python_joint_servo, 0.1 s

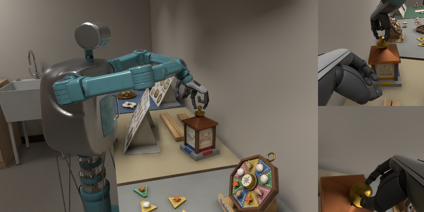R joints 107 -2 -96 68 -116 83 -95, 593 39 250, 0 0 -100, 98 -22 0, 15, tips 11 26 125, 21 68 126, 6 45 69. L joints 115 66 -110 103 124 -45 2, 486 223 252, -25 -43 -87, -87 50 0, 15, tips 15 -32 124, 21 -62 125, 4 -62 125. Torso joints 306. Base. Camera 566 -1136 648, -14 94 -32, 99 14 -4
right.servo_j([1.865, -0.028, -1.681, 1.195, -2.019, 1.448, -1.656])
right.gripper.move(0.015)
right.move_thumb(0.011, 0.026, 0.125)
right.move_index(0.021, 0.068, 0.126)
right.move_middle(0.006, 0.045, 0.069)
left.servo_j([2.000, 1.161, -1.924, 1.797, 2.171, -0.794, 0.036])
left.gripper.move(0.015)
left.move_thumb(0.015, -0.032, 0.124)
left.move_index(0.021, -0.062, 0.125)
left.move_middle(0.004, -0.062, 0.125)
torso.move(0.306)
base.move(0.000, 0.000, 0.000)

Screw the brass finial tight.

right.gripper.move(0.006)
right.move_thumb(0.000, 0.033, 0.125)
right.move_index(0.031, 0.061, 0.126)
right.move_middle(0.006, 0.045, 0.068)
left.move_thumb(0.015, -0.031, 0.124)
